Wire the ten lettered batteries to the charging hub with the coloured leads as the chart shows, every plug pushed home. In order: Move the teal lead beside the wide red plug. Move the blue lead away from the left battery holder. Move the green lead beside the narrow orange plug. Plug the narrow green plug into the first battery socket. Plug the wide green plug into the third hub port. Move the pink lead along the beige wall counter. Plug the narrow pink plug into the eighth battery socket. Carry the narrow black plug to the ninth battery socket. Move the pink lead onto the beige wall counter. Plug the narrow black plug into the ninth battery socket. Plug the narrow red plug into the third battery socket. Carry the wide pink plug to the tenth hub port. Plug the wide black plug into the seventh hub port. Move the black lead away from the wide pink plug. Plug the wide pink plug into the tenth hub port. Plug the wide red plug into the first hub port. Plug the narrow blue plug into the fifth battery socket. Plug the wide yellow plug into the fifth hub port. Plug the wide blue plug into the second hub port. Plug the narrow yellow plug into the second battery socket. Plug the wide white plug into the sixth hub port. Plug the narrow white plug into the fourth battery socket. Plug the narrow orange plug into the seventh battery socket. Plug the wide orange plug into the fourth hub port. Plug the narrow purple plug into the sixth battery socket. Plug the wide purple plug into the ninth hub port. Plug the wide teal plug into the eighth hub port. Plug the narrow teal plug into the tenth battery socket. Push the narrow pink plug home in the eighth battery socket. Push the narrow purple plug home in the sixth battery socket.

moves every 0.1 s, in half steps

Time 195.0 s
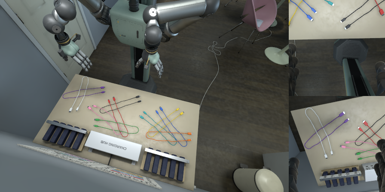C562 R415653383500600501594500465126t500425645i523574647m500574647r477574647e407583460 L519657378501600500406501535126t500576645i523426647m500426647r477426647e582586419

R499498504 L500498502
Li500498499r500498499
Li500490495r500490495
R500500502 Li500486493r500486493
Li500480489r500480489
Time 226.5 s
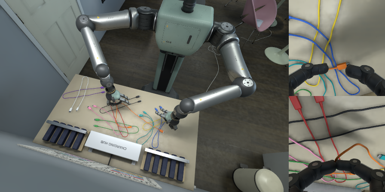C562 R466723349514597479596492527000t500490629i523588640m500505631r477588639e428623427 L552726317491600502559507419025t500522629i523398629m500480631r477398629e630633337

L380522477e356500504
L389524475500500500500e360512517
L400526477500500500500
L430528483
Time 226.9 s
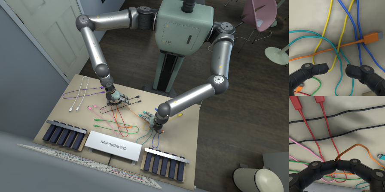C562 R465723349514597479596492527000t500490629i523588640m500505631r477588639e428623427 L528732311491600503559508420025t500522629i523398629m500480631r477398629e599634340

L459530490
L484522496
hold
hold
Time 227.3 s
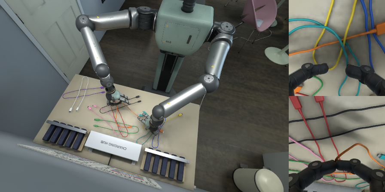C562 R466723349514597479596492527000t500490629i523588640m500505631r477588639e428622427 L525735310491600503559508420025t500522629i523398629m500480631r477398629e591638344

hold
hold
hold
L504500503
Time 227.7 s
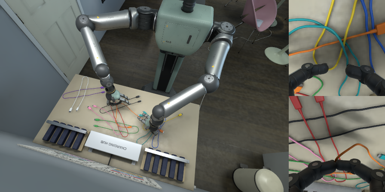C562 R466723349514597479596492527000t500490629i523588640m500505631r477588639e428622427 L525736310491600503559507420025t500522629i523398629m500480631r477398629e591638344

L506500501
hold
L506498503
hold
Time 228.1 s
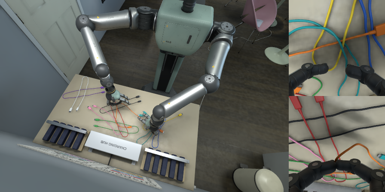C562 R466723349514597479596492527000t500490629i523588640m500505631r477588639e428622427 L525736310491600503559508420025t500522629i523398629m500480631r477398629e592638343

hold
L504512501500502500500t500497500m500503500
L508528499t500497498m500506497
L508540499500502500500t500499500m500501500
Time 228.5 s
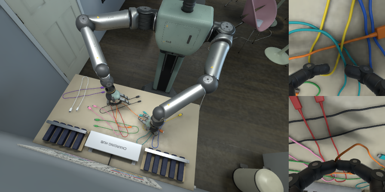C562 R466723349514597479596492527000t500490629i523588640m500505631r477588639e428622427 L526740310491600503558508419020t500520629i523398629m500483630r477398629e591640344

L506540499t500498499m500504499
L506528503t500494497i500503502m500509496r500503502
L503520507t500503502i500500499m500500501r500500499
L501518508t500500502i500501500m500505498r500501500
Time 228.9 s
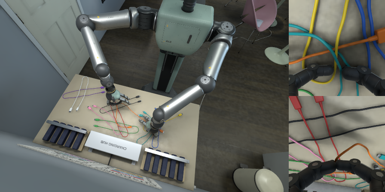C562 R466723349514597479596492527000t500490629i523588640m500505631r477588639e429622427 L527744308492600502558506419012t500517624i523400631m500487629r477400631e589643345

Lt500503506i500497498m500494503r500497498
Lt500503507i500498499r500498499
Lt500504508
Lt500505508m500496502
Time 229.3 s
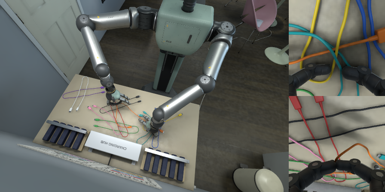C562 R466723349514597479596492527000t500490629i523588640m500505631r477588639e429623427 L527743309492600502558506419015t500517625i523397629m500484630r477397629e589643345

Lt500506509m500496502
hold
L501518508t500503506m500500501
Lt500498503m500505500
hold
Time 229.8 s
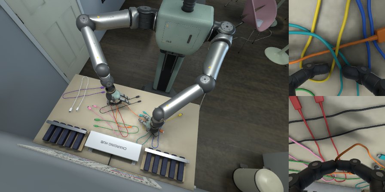C562 R466723349514597479596492527000t500490629i523588640m500505631r477588639e429623427 L527743308492600501558506419016t500516626i523397629m500483631r477397629e589643345

Lt500503503m500505500
Lt500504503m500505500
Lm500505500
hold
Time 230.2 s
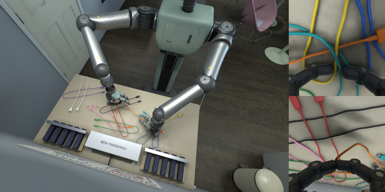C562 R466723349514597479596492527000t500490629i523588640m500505631r477588639e429623427 L527743308492600502558506419010t500517625i523397629m500489630r477397629e589643345

Lm500504501
Lm500504501
hold
Lm500504501
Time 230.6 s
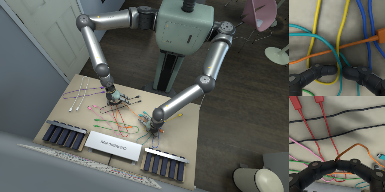C562 R466723349514597479596492527000t500490629i523588640m500505631r477588639e429623427 L526743309492600502558506419006t500517625i523397629m500494629r477397629e589643345

Lm500504501
hold
Lm500504501
Lm500504501
Lt500500504m500500501
Lt500498503i500501501m500503499r500501501
Lt500496502i500505504m500505497r500505504
Lt500496501i500508506m500507496r500508506
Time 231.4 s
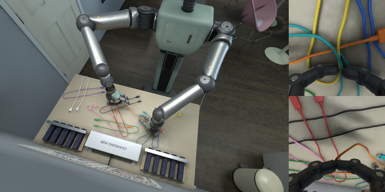C562 R466723349514597479596492527000t500490629i523588640m500505631r477588639e429623427 L526743309492600502558506419002t500517625i523398630m500497629r477399630e589643345

Li500507506r500507506
Lt500497502i500506505r500506505
Li500507505r500507505
hold
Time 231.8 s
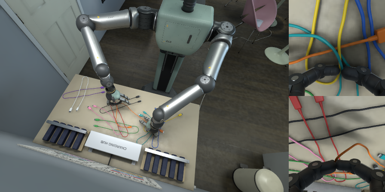C562 R466723349514597479596492527000t500490629i523588640m500505631r477588639e429623427 L527744308492600502558506419001t500516625i523404635m500497629r477407637e589643345

Li500507505
Lt500497502r500506504
Li500507504m500507497r500507504
Li500507505r500507504
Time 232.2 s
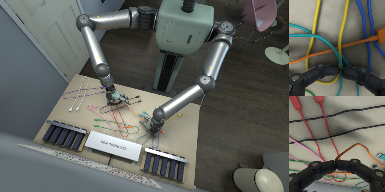C562 R466723349514597479596492527000t500490629i523588640m500505631r477588639e429623427 L526744309491600503558507419000t500516625i523406636m500498629r477410639e589643345

Lt500496502
Lt500496501i500507504r500507504
Li500506504
Lr500507504
Li500507504
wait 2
Lr500507504
L503514507
L503508507
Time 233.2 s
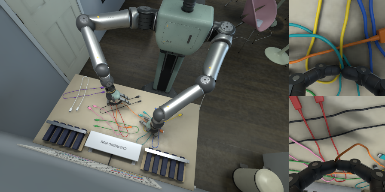C562 R466723349514597479596492527000t500490629i523588640m500505631r477588639e429623427 L526743309491599503558508419000t500516626i523408637m500499629r477412640e589643345

L503500507i500507504m500507496
L503492507t500495501i500507504
L508476503t500495500i500507504m500508495r500506503
L512462500500502500500i500507504
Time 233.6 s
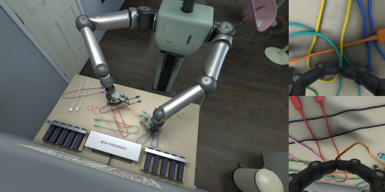C562 R465723349514597479596492527000t500490629i523588640m500505631r477588639e428623427 L526741309491600503558508419000t500515627i523414641m500498631r477417643e591641344

L521458497500506500500t500495499i500507503m500509494r500504502
L529464494500510500500i500506503m500510494r500504501
L542474490500516500500i500505502r500503501
L552484488500524500500t500495498
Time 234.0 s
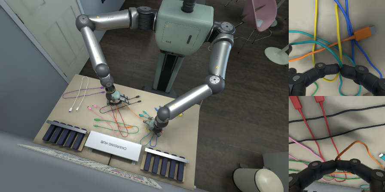C562 R466723349514597479596492527000t500490629i523588640m500505631r477588639e428622427 L532734307491600504551508415000t500514628i523421644m500497632r477422645e598636341

L561490485500528500500
L567492486500530500500
L573494485500534500500
L571496485500534500500
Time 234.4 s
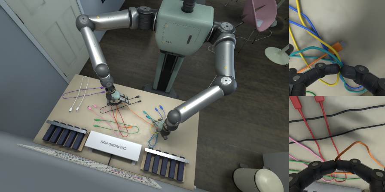C562 R466723349514597479596492527000t500490629i523588640m500505631r477588639e428622427 L546732304492600506530508405000t500514628i523422645m500497632r477422645e609632338

L569500486500534500500e533484493
L562502489500530500500e529484496
L540500492500520500500
L514500500
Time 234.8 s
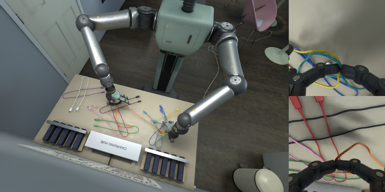C562 R466723349514597479596492527000t500490629i523588640m500505631r477588639e428622427 L558733301494599508509508401000t500514628i523422645m500497632r477422645e616629337

hold
hold
hold
hold
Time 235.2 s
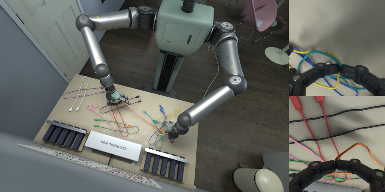C562 R465723349514597479596492527000t500490629i523588640m500505631r477588639e428622427 L558733301494599508509508401000t500514628i523422645m500497632r477422645e616629337

R510470487500496500500 L504498503498500500500
R516444472500494500500
R520432465500492500500
R522434465500492500500
